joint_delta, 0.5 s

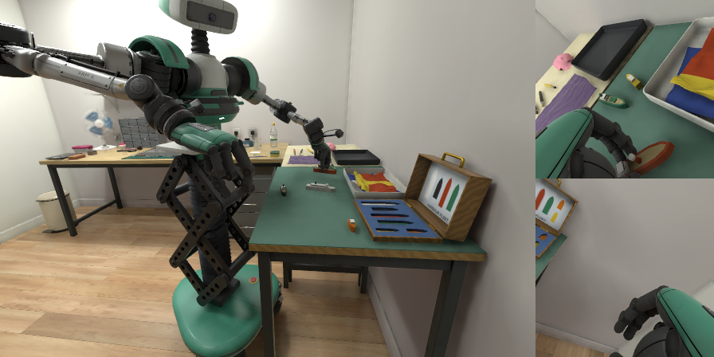R joints 68 109 -84 129 55 -24 38, 414 -396 200, 25 2 -97, 96 9 25, 21, tips 14 29 124, 24 65 125, 7 65 126, -10 40 66, -21 39 60. L joints 37 57 -59 114 31 -111 133, 386 319 53, -1 0 -100, -7 -100 0, 15, tips 16 -30 124, 24 -60 126, 6 -61 125, -10 -43 56, -22 -42 51. Torso joints 315. Base. Camera 659 -720 347, -46 84 -30, 88 47 -4

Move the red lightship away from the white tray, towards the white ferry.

R500500500500500500500501t500500500i500500500m500501499r500500500l501500500 L485490489472481529503485t502484496i498509497m500506497r500500500l501500500
